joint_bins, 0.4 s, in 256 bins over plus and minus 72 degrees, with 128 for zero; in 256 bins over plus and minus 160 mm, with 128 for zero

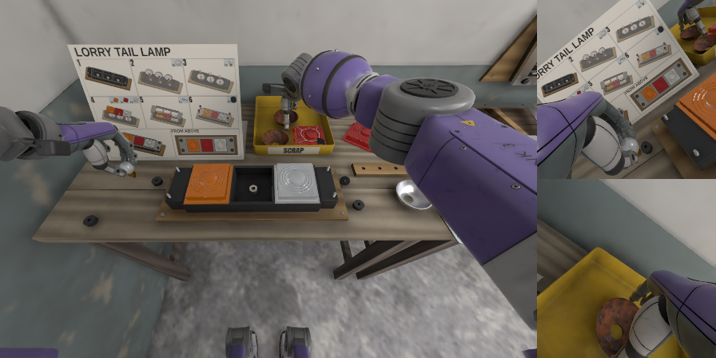R joints 105 6 -96 36 -116 48 -135, 731 -63 14, 0 0 -100, 100 -2 0, 71, tips 15 -12 123, 15 104 124, 6 44 74, -10 40 66. L joints 138 91 -116 134 61 -62 48, 418 311 118, 0 0 -100, -100 4 0, 15, tips 15 -33 124, 25 -62 125, 5 -63 125, -10 -43 56. Torso joints 442. Base. Head 0 54. Camera 155 0 436, 58 0 -81, 0 -100 0

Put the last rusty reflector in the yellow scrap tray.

131 130 128 133 128 132 129 188 128 128 128 128 128 128 128 128 128 128 128 128 128 128 128 128 128 128 128 1 128 128 128 128 128 128 128 128 128 128 128 128 128 128 128 128 128 128
